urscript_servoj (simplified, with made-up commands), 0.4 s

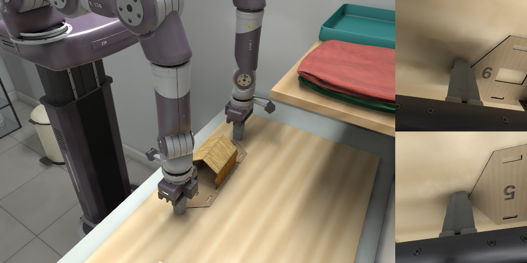R joints 0 87 -8 101 37 1 -37, 418 -185 21, -1 1 -100, -1 100 1, 0. L joints -5 75 15 88 -150 -1 -23, 412 157 21, 0 -1 -100, 2 -100 1, 0. Torso joints 887. Base. Camera 715 -572 646, -42 67 -61, 84 53 0
right: servoj([-0.0028, 1.5200, -0.1473, 1.7571, 0.6411, 0.0234, -0.6508])
right: rq_move(255)
left: servoj([-0.0864, 1.3111, 0.2673, 1.5444, -2.6238, -0.0154, -0.4081])
left: rq_move(255)
set_torso([0.887])
set_base([0.000, 0.000, 0.0000])

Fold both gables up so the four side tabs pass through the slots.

right: servoj([-0.0116, 1.5200, -0.1393, 1.7411, 0.6644, 0.0378, -0.6699])
left: servoj([-0.0955, 1.3179, 0.2594, 1.5355, -2.6202, -0.0271, -0.4009])
left: rq_move(254)
set_base([0.000, 0.000, -0.0002])
